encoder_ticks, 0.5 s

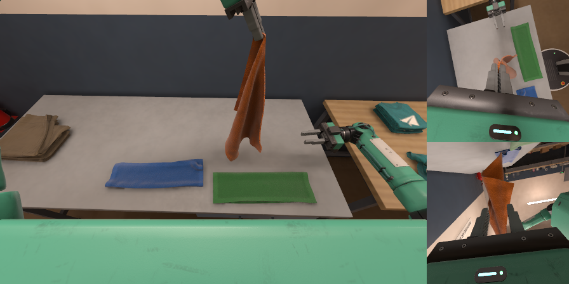R joints 22 54 -26 69 -40 91 79, 542 -399 990, 1 99 -14, -100 1 0, 34. L joints 122 14 -100 82 136 -64 126, 574 -113 1374, -1 -53 -85, -90 38 -22, 3. Torso joints 758. Base. Head 0 54. Camera 128 -3 1539, 58 0 -81, 0 -100 0
2297,2664,1753,2837,1596,3080,2945,34,3440,2212,905,2983,3596,1323,3483,3,758,0,0,2048,2048,2666

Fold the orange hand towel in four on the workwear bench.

2297,2665,1753,2838,1596,3080,2946,34,3447,2220,891,2993,3614,1349,3587,0,758,0,0,2048,2048,2666
